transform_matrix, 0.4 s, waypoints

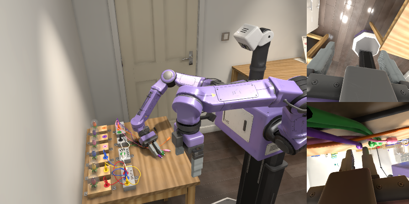R 458 -208 27, -26 80 -54, -95 -31 0, 20. L 530 249 382, 0 0 -100, 0 -100 0, 94. Base. Camera 798 718 882, -30 -83 -47, -93 36 -6
right matrix: 0.170 -0.951 -0.260 0.458 -0.512 -0.311 0.801 -0.208 -0.842 -0.003 -0.539 0.027; gripper: 0.020
left matrix: 1.000 -0.002 0.002 0.530 -0.002 -1.000 0.000 0.249 0.002 0.000 -1.000 0.382; gripper: 0.094
base: 0.000 0.000 0.000

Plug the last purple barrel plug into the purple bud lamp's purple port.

right matrix: 0.170 -0.951 -0.258 0.458 -0.513 -0.309 0.801 -0.209 -0.841 -0.004 -0.541 0.018
left matrix: 1.000 -0.002 0.002 0.531 -0.002 -1.000 -0.001 0.249 0.002 0.001 -1.000 0.382
